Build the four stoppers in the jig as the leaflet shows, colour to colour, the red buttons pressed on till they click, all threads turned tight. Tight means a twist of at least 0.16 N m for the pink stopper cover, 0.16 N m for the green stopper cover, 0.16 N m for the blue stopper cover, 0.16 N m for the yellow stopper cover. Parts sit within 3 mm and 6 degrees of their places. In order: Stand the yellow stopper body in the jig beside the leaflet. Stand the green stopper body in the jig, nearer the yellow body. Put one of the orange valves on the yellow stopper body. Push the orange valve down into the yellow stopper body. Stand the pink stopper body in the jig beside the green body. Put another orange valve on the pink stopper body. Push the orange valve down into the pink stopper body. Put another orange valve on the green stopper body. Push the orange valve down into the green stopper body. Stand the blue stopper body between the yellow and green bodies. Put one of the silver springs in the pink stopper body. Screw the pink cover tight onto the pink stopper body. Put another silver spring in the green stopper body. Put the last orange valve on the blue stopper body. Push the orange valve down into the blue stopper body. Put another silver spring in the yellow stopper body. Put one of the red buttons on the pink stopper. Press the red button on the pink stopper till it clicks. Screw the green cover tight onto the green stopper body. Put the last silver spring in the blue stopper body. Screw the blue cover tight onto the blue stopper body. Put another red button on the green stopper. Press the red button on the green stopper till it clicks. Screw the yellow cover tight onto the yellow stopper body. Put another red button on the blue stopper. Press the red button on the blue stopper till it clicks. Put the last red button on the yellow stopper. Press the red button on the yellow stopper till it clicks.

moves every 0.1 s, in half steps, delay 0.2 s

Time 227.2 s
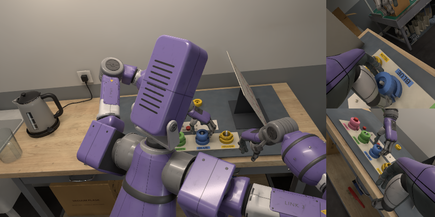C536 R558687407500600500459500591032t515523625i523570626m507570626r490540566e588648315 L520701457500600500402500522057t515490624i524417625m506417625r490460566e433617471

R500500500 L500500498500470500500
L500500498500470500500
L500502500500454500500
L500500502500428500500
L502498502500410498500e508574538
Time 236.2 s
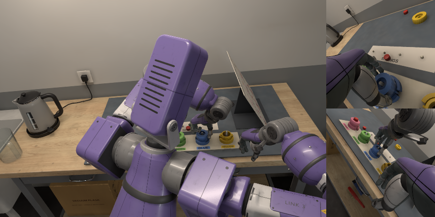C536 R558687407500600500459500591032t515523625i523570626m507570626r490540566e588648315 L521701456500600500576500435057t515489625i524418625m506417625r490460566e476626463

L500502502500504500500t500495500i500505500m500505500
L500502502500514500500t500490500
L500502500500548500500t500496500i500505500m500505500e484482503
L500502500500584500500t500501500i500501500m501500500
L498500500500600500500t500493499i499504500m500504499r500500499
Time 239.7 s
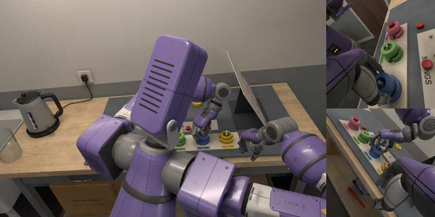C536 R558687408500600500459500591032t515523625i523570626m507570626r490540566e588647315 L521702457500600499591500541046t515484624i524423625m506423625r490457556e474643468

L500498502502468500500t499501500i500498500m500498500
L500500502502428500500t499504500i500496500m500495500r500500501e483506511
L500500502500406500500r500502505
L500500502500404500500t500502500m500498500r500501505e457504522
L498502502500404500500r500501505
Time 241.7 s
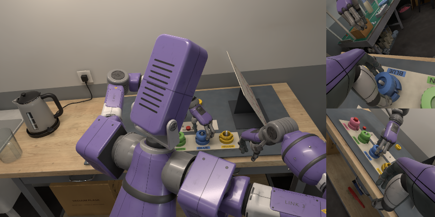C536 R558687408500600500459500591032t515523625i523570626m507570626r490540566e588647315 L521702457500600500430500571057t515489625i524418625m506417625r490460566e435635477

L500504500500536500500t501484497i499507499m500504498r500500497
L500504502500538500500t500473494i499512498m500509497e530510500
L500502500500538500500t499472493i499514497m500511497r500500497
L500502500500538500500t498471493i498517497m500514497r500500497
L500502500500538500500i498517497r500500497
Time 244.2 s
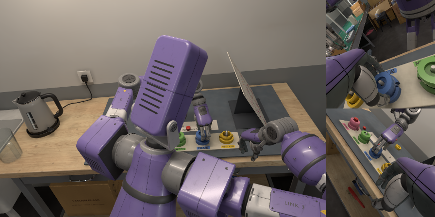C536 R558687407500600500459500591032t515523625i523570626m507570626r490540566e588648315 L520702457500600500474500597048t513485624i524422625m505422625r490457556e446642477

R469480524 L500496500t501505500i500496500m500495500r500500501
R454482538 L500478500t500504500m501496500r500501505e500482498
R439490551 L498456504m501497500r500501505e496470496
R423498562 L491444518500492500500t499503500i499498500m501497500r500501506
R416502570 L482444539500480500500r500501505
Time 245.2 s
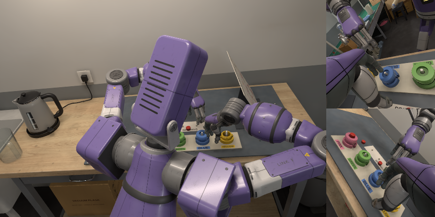C536 R526685434501600500459501591032t515523625i523570626m507570626r490540566e593637358 L513686472501600500449500586062t515492624i523415625m506415625r490460566e435635477

R408514577502498500500e440494621 L453490597500446500500
R406514579e432500614 L451492599500444502500
R406518579e423508606 L451494599502444502500
R408520579e419510594 L451496599502446500500
R410520577e414514583 L453500595500448500500
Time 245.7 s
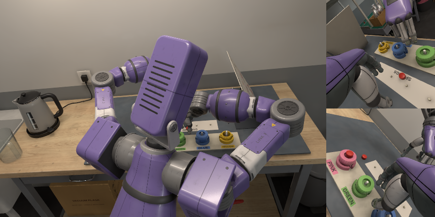C536 R500689455501600500458501591032t515523625i523570626m507570626r490540566e579634393 L499684499500600499413500549062t515492624i523415625m506415625r490460566e419635475

R408526577e410520575 L455506588500452500500
R414528575 L464508574502462500500
R423534568e421556552 L473516555502472500500
R437538555e434580539 L482524535502482502500
R458538538e451564525 L491514516502490502500
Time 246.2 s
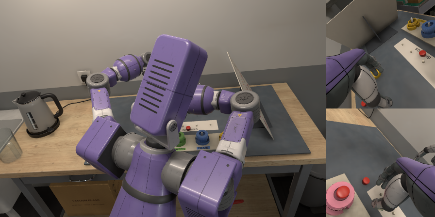C536 R475695475501600500458501591032t515523625i523570626m507570626r490540566e554638416 L488685522500600499400500508062t515492624i523415625m506415625r490460566e414635474

R477538525e471536512 L498502506
R493526512 L502500500500500500500
hold
hold
hold
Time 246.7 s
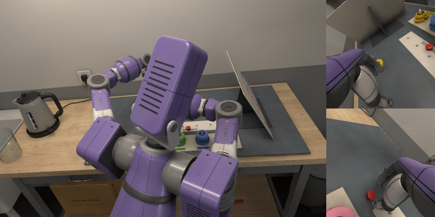C536 R466704483500600500458500591032t515523625i523570626m507570626r490540566e542651422 L486687526500600500400500501062t515492624i523415625m506415625r490460566e414637474

R496508494
R489516491e496524500
R492524494e498538498
R498528498t500505500i500496500m500496500e498534498 L500500500
R502522500t500511500i500490500m500491500
R502514500t500508500i500492500m500493500
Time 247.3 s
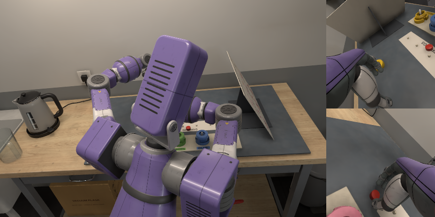C536 R465707482500600500458500591032t515523625i523570626m507570626r490540566e541656422 L486687526500600500400500501062t515492624i523415625m506415625r490460566e414637474

R500508500t500507499i500497499m499497499r500500499
Rt501511496i499496498m499495497r500500497
Rt501514495i499495498m499494497
Rt501513496i499494498r500500497
Rm500494498r500500497
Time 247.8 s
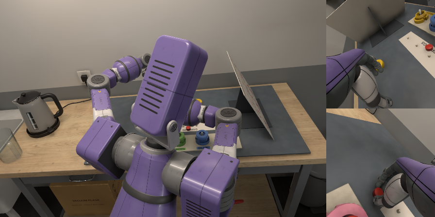C536 R465710482500600501458500591018t515530625i524564625m506564626r490540565e541658422 L486687526500600500400500501062t515492624i523415625m506415625r490460566e414637474

hold
R500498500r500500497
R502480500
R504460498r500501497
R515444489
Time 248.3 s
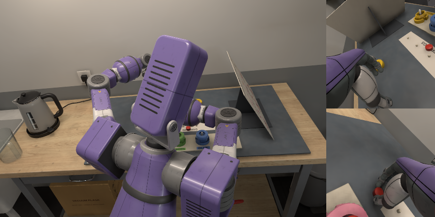C536 R465710482500600500458500591017t515532624i523563625m506563625r490540560e541658422 L486687526500600500400500501062t515492624i523415625m506415625r490460566e414637474

R529438476
R548440463r500501499e559464477
R564446451e568466468
R575454444e580474456
R579464440e581480448
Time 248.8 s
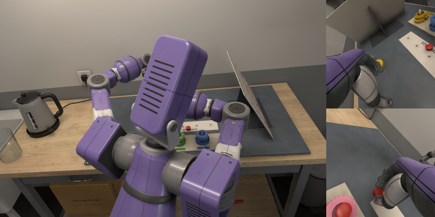C536 R472696477500600501458499591017t515532624i523563625m506563625r490542557e549651419 L486687526500600500400500501062t515492624i523415625m506415625r490460566e414637474

R577474442e579490444
R567486448e563496449
R548504461496498500500e546504460
R529518476
R515516489498500500500
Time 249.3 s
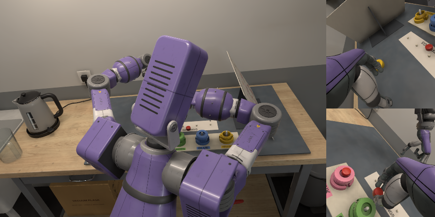C536 R490688463500600501458499591017t515532624i523563625m506563625r490542557e570647406 L486687526500600500400500501062t515492624i523415625m506415625r490460566e414637474

hold
hold
hold
R498504500
R496508498
R496510498
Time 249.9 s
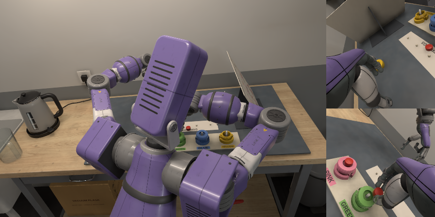C536 R495690458500600500457500590017t515532624i523563625m506563625r490542557e573648402 L486687526500600500400500501062t515492624i523415625m506415625r490460566e414637474

R496510498
R494510498
R494510498
R496510498t500512497r500501499
R496510496
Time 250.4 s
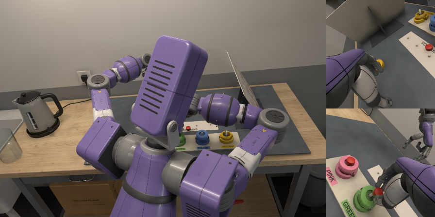C536 R494692458500600500457500591017t515532624i523563625m506563625r490542557e573650403 L486687526500600500400500501062t515492624i523415625m506415625r490460566e414637474

R496510496
R496510498
R498510500
R500512500
R502510500
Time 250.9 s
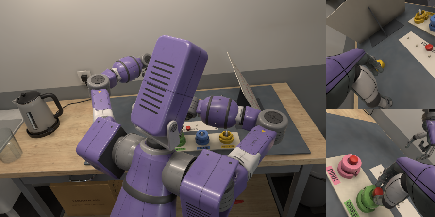C536 R493695457500600500457500590017t514532624i523563625m506563625r490543556e572652403 L486687526500600500400500501062t515492624i523415625m506415625r490460566e414637474

hold
hold
Rt500510497i500496499m500495498
Rt500504499i500498500m500498500
Rt500499500i500501500m500501500
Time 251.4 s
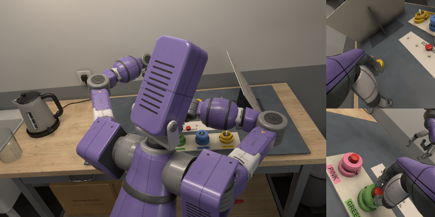C536 R493697457500600500457500590017t514532624i523563625m506564625r490543556e572653403 L486687526500600500400500501062t515492624i523415625m506415625r490460566e414637474

Rt500499500m500501500
Rt500498500i500502500m500502500
Rt500498500i500503500m500502500
Rt500497500i500504500m500503500
Rt500496500i500502500r500499503
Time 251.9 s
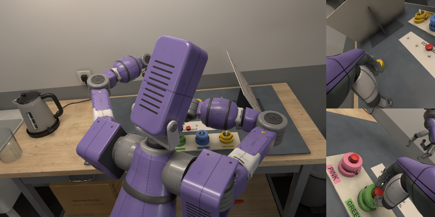C536 R493697457500600500457500590020t514529624i524565625m506565625r490543556e572653403 L486687526500600500400500501062t515492624i523415625m506415625r490460566e414637474

Rt501497500r500497506
Rr500497507
Rr500499506
R498490500r500500504
R498478502
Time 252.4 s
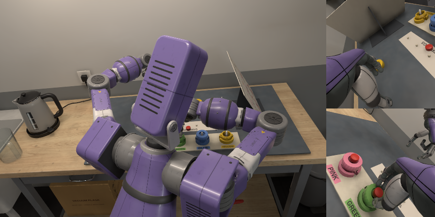C536 R493697457500600500457500590028t515525625i524568625m506568625r490540561e572653403 L486687526500600500400500501062t515492624i523415625m506415625r490460566e414637474

R497476510
R491480518r500500501
R487490525
R487498529
R493506520
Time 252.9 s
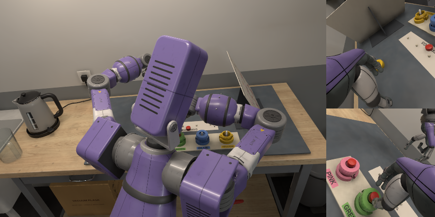C536 R492692459500600500457500590028t515525624i524568625m506568625r490540565e571650405 L486687526500600500400500501062t515492624i523415625m506415625r490460566e414637474

R496512506
R500514500e500500500
R500512498
R500512500
R500514500
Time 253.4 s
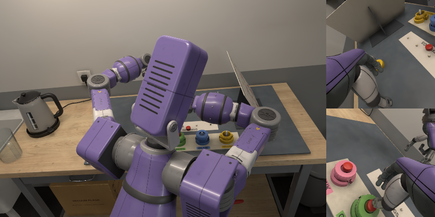C536 R490694463500600499457500590028t515525624i524568625m506568626r490540566e568651407 L486687526500600500400500501062t515492624i523415625m506415625r490460566e414637474

R502518500
R502520500
R502520500
hold
hold
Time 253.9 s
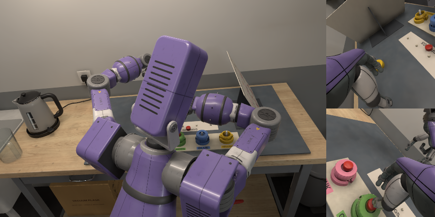C536 R490695463500600500457500590027t515526624i524568625m506568626r490540566e568651407 L486687526500600500400500501062t515492624i523415625m506415625r490460566e414637474

R504498500 L520500507500490500500
R510478495502502500500t499497501i500502500m500502500 L545500510500478498500
R533462484502506502500 L563508513500470500500e534484504
R558462469502512500500t500498500i500502500 L575516512500462500500e548480508
R580470458502516500500 L589526515502454500500
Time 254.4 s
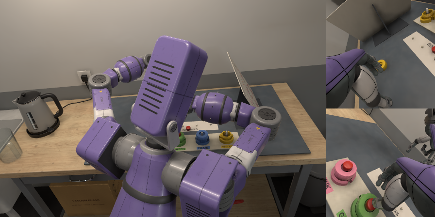C536 R491693463500600499458501591029t515525625i524568625m506569626r490540566e569650407 L490687527500600500400500493062t515492624i523415625m506415625r490460566e416636475

R594478451500518500500 L597536519502448500500
R601486447498520500500 L593542519500452500500
R603488445500522500500t500501500e557492401 L579542516502460500500e576512504
R603490445500522500500e551492393 L557544511502470500500e554524503
R603492445498522500500e542496388 L534540506502482498500
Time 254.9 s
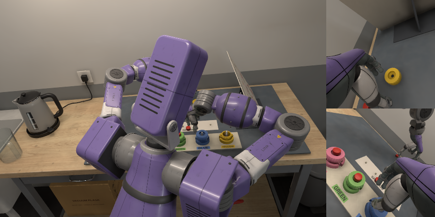C536 R513686452500600500472500596032t515523625i524570625m506570626r490540566e584647388 L514695531500600499412499453062t515492624i523415625m506415625r490460566e435633477

R603494447498522500500 L514524503502492498500
R605496444498522498500
R605498444498522498500
R605498444500522500500 L500500500500500500500
R605500444500522500500 L500500500
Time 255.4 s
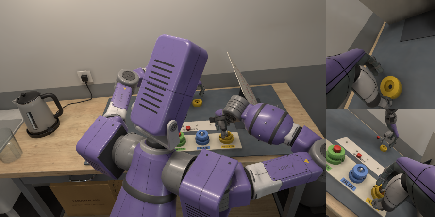C536 R541684436500600500493500600031t515524625i524570625m506570626r490540566e595647357 L522703533500600500420500440062t515492624i523415625m506415625r490460566e444636477

R605500444500522498500
R605502444498522498500
R603504447498522500500
R596506451500520500500
R582512458500516500500
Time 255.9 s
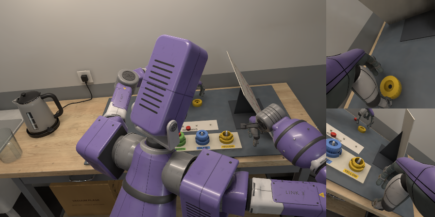C536 R570684421500600500513500599031t515524625i524570625m506570626r490540566e592649327 L522703533500600500420500440062t515492624i523415625m506415625r490460566e444636477

R558518469500510498500
R539520480500508498500
R520514491
hold
R500500500
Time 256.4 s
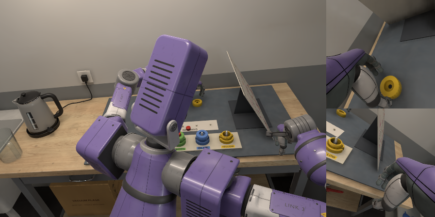C536 R590687411500600500527500596031t515524625i524570625m506570626r490540566e587649313 L522703533500600500420500440062t515492624i523415625m506415625r490460566e444636477

hold
hold
L504508496
L508516492
L506528494
L502534498t500496500i500503500m500503500
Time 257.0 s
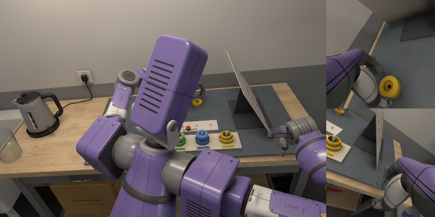C536 R590688411500600500527500596031t515524625i524570625m506570626r490540566e587649313 L522703533500600500420500440062t515492624i523415625m506415625r490460566e444637477

L500528500t500491500i500509500m500508500
L502514500t500498500i500501500m500501500
L500506500t500493500i500502500m500502500r500500499
Lt500487499i500505500m500505499r500500497
Lt501480497i500510499m500510498
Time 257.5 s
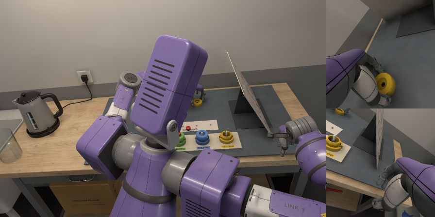C536 R590688411500600500527500596031t515524625i524570625m506570626r490540566e587649313 L523710532500600500420500440052t515487624i523419625m506419625r490460566e445640477

Lt501483497r500500497
Lt501482497i499511499m500510498r500500497
hold
L500498500r500500497
L500480498
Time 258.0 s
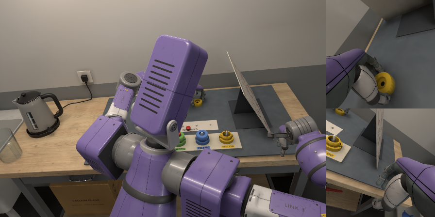C536 R590688411500600500527500596031t515524625i524570625m506570626r490540566e587649313 L523710532500600500420500440047t515483624i524421625m506421625r490460561e445640477

L502456496500498500500t502481496r500499497
L505436488500494500500
L509428474500490500500e486458493
L513422451500482500500r500499499e483448489
L518428431498474500500e489444485
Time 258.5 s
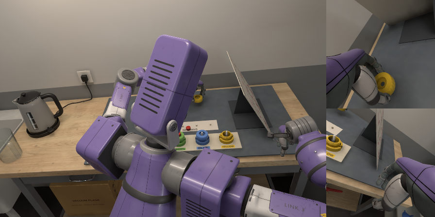C536 R590688411500600500527500596031t515524625i524570625m506570626r490540566e587649313 L524702531500600500421500439046t515483624i524422626m506421625r490459557e444635477

L526434415498468500500e501448484
L529448404500464502500r499499499e513452481
L531460398500460500500e527462483
L533468394498456500500e543462478
L532476392498456500500
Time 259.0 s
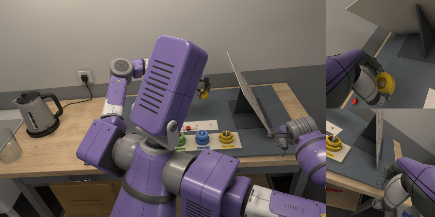C536 R590688411500600500527500596031t515524625i524570625m506570626r490540566e587649313 L530682509500600501442501419046t515483624i524421626m506421625r490457556e442621473

L535480394500458500500
L534488392498456500500
L532494390498456500500
L532506390498456500500e587510469
L533516394498458500500e589530473
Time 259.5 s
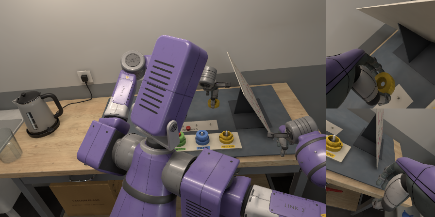C536 R590688411500600500527500596031t515524625i524570625m506570626r490540566e587649313 L539677480500600500479500402046t515483624i524421626m506421625r489457556e458611465

L528534414498466500500e577530472
L521548433500474502500
L512550459500484500500
L505544482
L500526496t503481496
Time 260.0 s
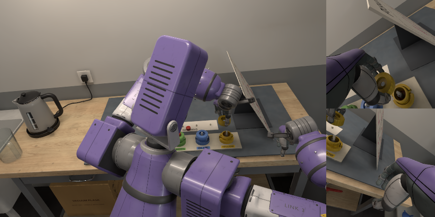C536 R590688411500600500527500596031t515524625i524570625m506570626r490540566e587649313 L545683457500600500509500400046t515483624i524421626m506421625r489457556e479616456

hold
hold
L500500500
hold
L502504502
L502510502
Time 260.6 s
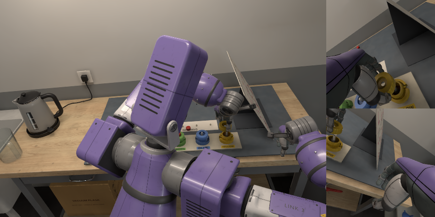C536 R590688411500600500527500596031t515524625i524570625m506570626r490540566e587649313 L546689454500600500512500401046t516483624i524421626m506422625r489457556e482619456

L504512500
L504510500
L504510502
L502512502
L502512500e504514504
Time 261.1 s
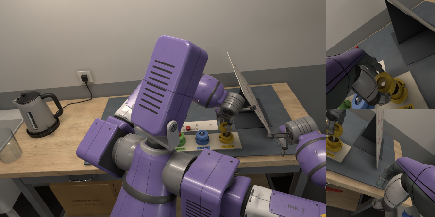C536 R590688411500600500527500596031t515524625i524570625m506570626r490540566e587649313 L547692455500600500512500401046t516483624i524421626m506422625r489457556e483621456

L504510500e504518506
L504510502e506518504
L504510502e504516504
L502512500t501481496e504516504
L500510500e502512504
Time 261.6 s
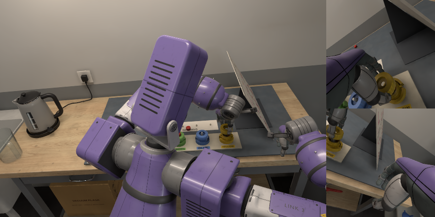C536 R590688411500600500527500596031t515524625i524570625m506570626r490540566e587649313 L548695455500600500512500401046t516483624i524421626m506422625r489457556e484624457

L500512500e504516504
L500512500e502514504
L500512500e502514504
L500510500e502514504
L500510500e500512504
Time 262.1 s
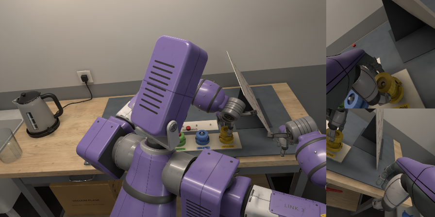C536 R590688411500600500527500596031t515524625i524570625m506570626r490540566e587650313 L548698455500600500512500401046t516483624i524421626m506422625r489457556e484628458

L500510500e502510502
Le500506502
hold
hold
L500502500500540502500t500480496i498511498
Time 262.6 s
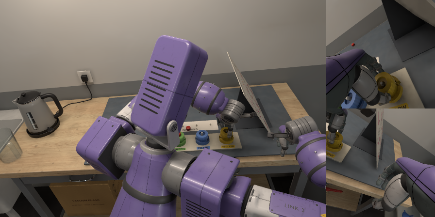C536 R590688411500600500527500596031t515524625i524570625m506570626r490540566e587649313 L548700455501600500512500401046t516483624i524421626m506422625r489457556e484631459

L500504500500582502500t500479496i498512498
L498504502500596500500e426484544
L496502502500600500500m500510498
L498504502500600502500
L498504502500600500500e422508536
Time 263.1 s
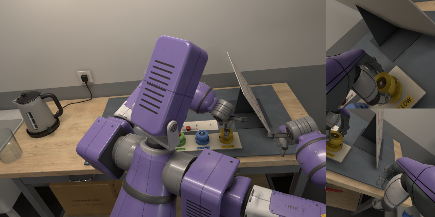C536 R590688411500600500527500596031t515524625i524570625m506570626r490540566e587649313 L548700455500600500465500406046t516483624i523422625m506422625r489457556e475629465

L498504502500600500500
L498504502500596500500
L498504502498586500500e463504512
L500504502498578500500
L500502502500572498500
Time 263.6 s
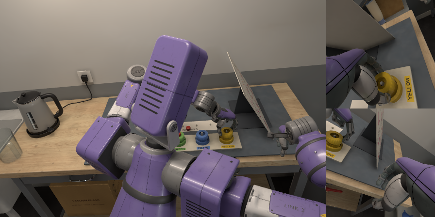C536 R590688411500600500527499596031t515524625i524570625m506570626r490540566e587649313 L548700455499600501405499470046t515483624i523422625m506422625r489457556e457631473

L502502502500572498500e493578516
L502504502500576500500e503608514
L500504502498582500500
L500504502500590500500
L500504502500600500500t500489498i500506499m500505499
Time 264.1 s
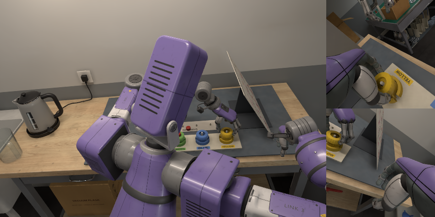C536 R590688411500600500527500596031t515524625i524570625m506570626r490540566e587650313 L548700455500600501408499540046t515483624i523422625m506422625r489457556e454645476

L502504500500602500500t500501500i500501500m500501500
L502502500498576500500i500499500m500499500e572508466
L500500498t500501500i500498500m500498500
L498500500502480502500t499501500i500498500m500497500
L498502500502430502500t499502500i500497500m500497500e433490529
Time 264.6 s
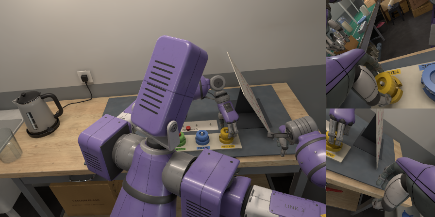C536 R590688411500600500527500596031t515524625i524570625m506570626r490540566e587649313 L548700456501600500466501594049t516486624i523421625m506421625r489457556e471654470

L498500500500404500500t500503500
L498498500500402498500t500503500r500500501e425464526
L500498498500408498500r500501505e445442515
L500498498498416498500
L500498498498422498500r500501505
